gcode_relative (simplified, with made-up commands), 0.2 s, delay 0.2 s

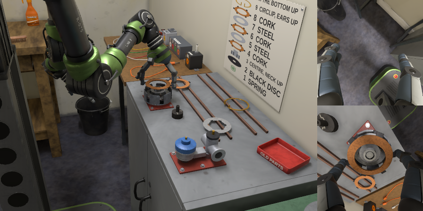R 423 81 982, 0 0 -100, -81 59 0, 122, tips 0 -62 145, 12 61 148, -12 92 137. L 145 509 738, 33 33 -88, 63 -77 -5, 126, tips 0 75 145, 12 -74 147, -12 -74 147. Base. Camera 101 -938 1500, 26 82 -50, 96 -29 2

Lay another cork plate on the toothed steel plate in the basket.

T1 G91 G1 X-0.3 Y-0.5 Z-6.9 A0.0 B0.0 C0.0 S107.6
